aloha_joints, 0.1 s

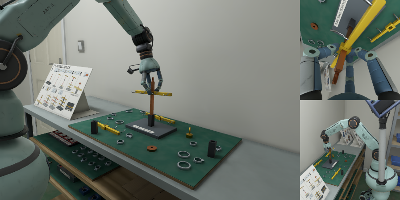R joints -4 30 86 -23 59 16, 545 -49 190, 2 -33 -94, 100 1 2, 14, tips 0 -34 145, 5 2 144, -5 2 144. Torso joints 271. Base. Camera -156 -604 356, 75 62 -23, 64 -76 4
[-0.061, 0.521, 1.498, -0.408, 1.023, 0.277, 0.10, 0.000, -0.034, 0.145, 0.005, 0.002, 0.144, -0.005, 0.002, 0.144, 0.271, 0.000, 0.000, 0.000]

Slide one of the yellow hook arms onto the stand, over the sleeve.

[-0.124, 0.578, 1.517, -0.598, 1.036, 0.462, 0.17, 0.000, -0.010, 0.136, -0.022, -0.013, 0.121, 0.022, -0.013, 0.120, 0.271, 0.000, 0.000, 0.000]
